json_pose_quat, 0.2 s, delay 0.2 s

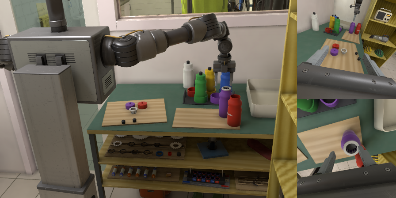R 535 -624 199, 0 0 -100, 5 -100 0, 64. L 470 121 201, 18 -97 -18, -98 -19 0, 96. Base. Camera -1033 -645 830, 88 25 -41, 24 -97 -7
{"right": {"position": [0.535, -0.624, 0.199], "rotation": [0.001, 1.000, 0.024, -0.002], "gripper": 0.064}, "left": {"position": [0.470, 0.121, 0.201], "rotation": [0.409, 0.590, -0.490, 0.495], "gripper": 0.096}, "base": [0.000, 0.000, 0.000]}

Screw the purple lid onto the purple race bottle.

{"right": {"position": [0.541, -0.510, 0.206], "rotation": [0.001, 0.987, 0.163, 0.000], "gripper": 0.075}}
